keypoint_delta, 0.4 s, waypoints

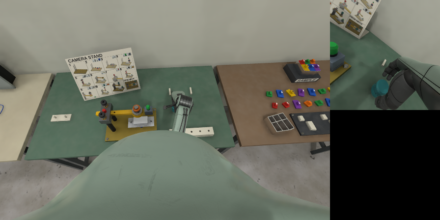R 69 873 524, 0 100 0, -6 0 100, 64, tips 19 15 149, 30 99 150, 8 96 150, -13 48 80. Base. Camera 942, 0 87 49, 100 0 0

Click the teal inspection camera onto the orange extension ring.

R500519499499500515501499488t500506500i500492500m500492500r500500500 B500500500
